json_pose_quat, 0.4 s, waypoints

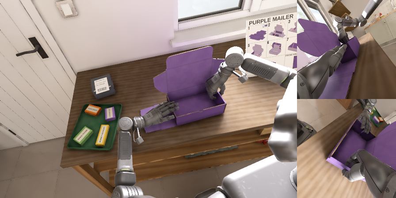R 513 -160 51, -4 -27 -96, 13 95 -28, 1, tips 15 36 123, 16 61 124, 6 44 70, -10 40 63, -21 40 56. L 515 117 -8, -3 -62 -78, -16 78 -61, 29, tips 56 -104 74, 27 -142 97, 4 -153 102, -17 -145 97, -40 -122 85. Base. Camera 37 274 770, 65 -12 -75, -33 -93 -14
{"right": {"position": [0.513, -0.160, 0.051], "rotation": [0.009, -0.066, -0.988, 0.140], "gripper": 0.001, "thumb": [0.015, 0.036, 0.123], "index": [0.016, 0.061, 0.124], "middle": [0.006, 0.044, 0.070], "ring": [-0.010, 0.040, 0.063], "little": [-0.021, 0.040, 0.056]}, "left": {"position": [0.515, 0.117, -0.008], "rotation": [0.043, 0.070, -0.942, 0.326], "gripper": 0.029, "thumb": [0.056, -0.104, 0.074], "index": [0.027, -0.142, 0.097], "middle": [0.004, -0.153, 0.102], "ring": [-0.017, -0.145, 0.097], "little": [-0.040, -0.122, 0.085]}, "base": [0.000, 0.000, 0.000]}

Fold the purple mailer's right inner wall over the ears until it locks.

{"right": {"position": [0.514, -0.160, 0.051], "rotation": [0.010, -0.065, -0.988, 0.139], "gripper": 0.000, "thumb": [0.016, 0.049, 0.119], "index": [0.016, 0.056, 0.123], "middle": [0.006, 0.044, 0.065], "ring": [-0.010, 0.040, 0.059], "little": [-0.021, 0.040, 0.053]}, "left": {"position": [0.513, 0.117, -0.024], "rotation": [0.052, 0.075, -0.948, 0.304], "gripper": 0.014, "thumb": [0.055, -0.104, 0.074], "index": [0.026, -0.129, 0.110], "middle": [0.004, -0.153, 0.101], "ring": [-0.021, -0.140, 0.103]}}
